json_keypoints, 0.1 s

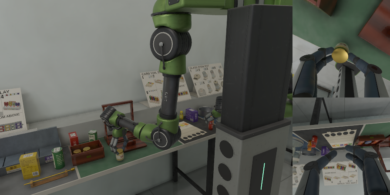R 328 -201 166, 70 4 -71, -6 100 0, 20, tips 0 -19 146, 12 18 147, -12 18 147. L 427 355 66, -4 9 -100, 40 -91 -10, 33, tips 0 24 145, 12 -26 147, -12 -26 147. Base. Camera -577 626 664, 88 -39 -27, -42 -91 -4
{"right": {"points": [243.6, -205.6, 251.5, 329.3, -220.5, 166.4, 326.8, -180.5, 166.3], "thumb": [0.0, -19.2, 145.5], "index": [11.5, 18.1, 146.7], "middle": [-11.5, 18.1, 146.7]}, "left": {"points": [431.2, 344.6, 185.8, 437.4, 331.3, 63.8, 415.9, 379.7, 69.0], "thumb": [0.0, 24.1, 145.0], "index": [11.5, -26.1, 146.5], "middle": [-11.5, -26.2, 146.7]}, "base": [0.0, 0.0, 0.000]}

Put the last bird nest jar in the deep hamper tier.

{"right": {"points": [243.6, -205.7, 251.4, 329.3, -220.7, 166.3, 326.8, -180.5, 166.3], "thumb": [0.0, -19.3, 145.0], "index": [11.5, 18.0, 146.8], "middle": [-11.5, 18.9, 146.7]}, "left": {"points": [450.9, 360.7, 228.4, 455.0, 354.9, 107.1, 434.5, 386.8, 110.9], "thumb": [0.0, 8.7, 139.3], "index": [11.5, -12.3, 142.9], "middle": [-11.5, -12.4, 143.3]}, "base": [0.0, 0.1, 0.000]}
